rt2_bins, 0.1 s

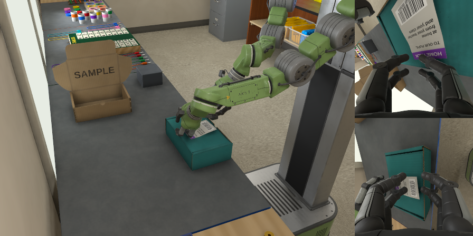R 469 -29 889, 49 -17 -85, -86 3 -50, 30, tips 18 -23 146, 18 23 147, -18 23 146, -18 -23 147. L 602 -5 862, 1 -65 -76, 34 72 -61, 19, tips 19 17 146, 18 -18 147, -18 -18 146, -18 19 146. Base. Camera 1009 888 1534, -33 -77 -55, -92 40 0

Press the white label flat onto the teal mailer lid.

0 131 114 136 128 132 128 193 128 128 128 128 128 128 128 128 128 128 128 128 125 128 128 128 128 128 186 128 128 128 128 128 128 128 128 128 128 128 128 128 128 128
